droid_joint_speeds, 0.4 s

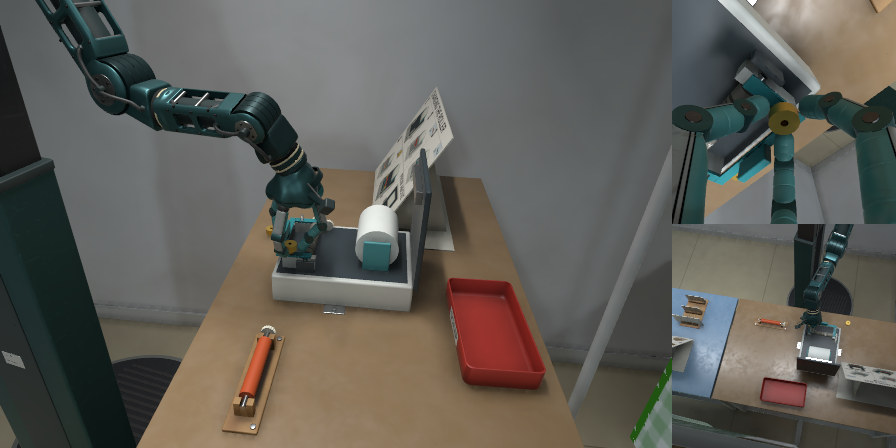R joints 94 23 69 19 -63 145, 67 -472 889, -5 9 -100, -44 89 10, 29, tips 0 -23 152, 20 12 152, -20 12 152. Torso joints 815. Base. Camera -606 -765 1353, 83 25 -50, 31 -95 2

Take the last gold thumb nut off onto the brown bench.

[0.00, 0.00, 0.00, 0.00, 0.00, 0.00, 0.96, 0.000, 0.025, -0.009, -0.031, -0.017, -0.012, 0.031, -0.018, -0.013, 0.000, 0.000, 0.000, 0.000]
